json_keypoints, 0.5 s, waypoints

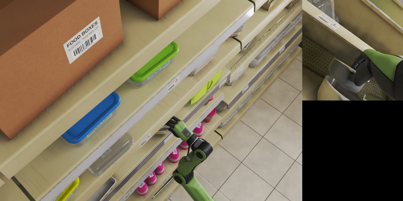R 421 -520 120, 72 -52 -46, 37 -27 89, 5, tips 16 36 123, 20 57 125, 8 55 125, -12 61 121. Camera 411 221 1579, 6 -51 -86, -99 -10 -1
{"arm": {"points": [335.1, -457.9, 175.7, 416.6, -517.0, 109.1, 425.9, -523.9, 131.4], "thumb": [16.4, 35.8, 123.1], "index": [20.5, 57.2, 124.6], "middle": [7.9, 54.9, 125.0], "ring": [-12.1, 61.1, 121.0]}}

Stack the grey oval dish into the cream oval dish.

{"arm": {"points": [325.1, -466.3, 174.9, 406.1, -530.5, 113.1, 413.0, -535.9, 131.1], "thumb": [19.8, 73.1, 102.9], "index": [19.8, 34.8, 114.6], "middle": [4.8, 39.8, 114.9], "ring": [-11.4, 54.5, 118.7]}}
